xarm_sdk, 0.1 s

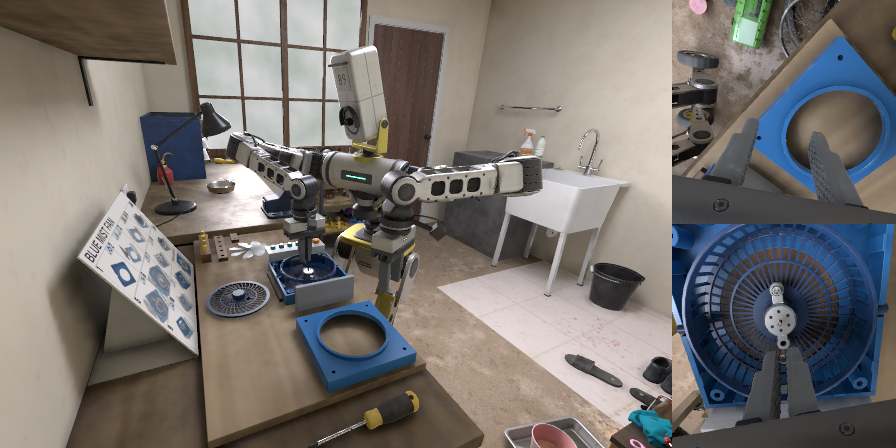R 352 -13 82, 0 0 -100, 92 -39 0, 8. L 424 291 151, 0 0 -100, 100 -1 0, 45. Base. Camera 990 535 514, -77 -53 -36, -58 82 3
right.set_servo_cartesian([352.0, -13.4, 81.5, -179.9, -0.1, 66.8])
right.set_gripper_position(59)
left.set_servo_cartesian([423.7, 290.9, 151.0, 179.8, -0.1, 89.5])
left.set_gripper_position(351)
base.move(0.0, 0.0, 0.0)

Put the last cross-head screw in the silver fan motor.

right.set_servo_cartesian([351.8, -14.4, 79.5, -179.9, -0.1, 66.8])
right.set_gripper_position(0)
left.set_servo_cartesian([423.5, 291.0, 151.2, 179.8, -0.1, 89.4])
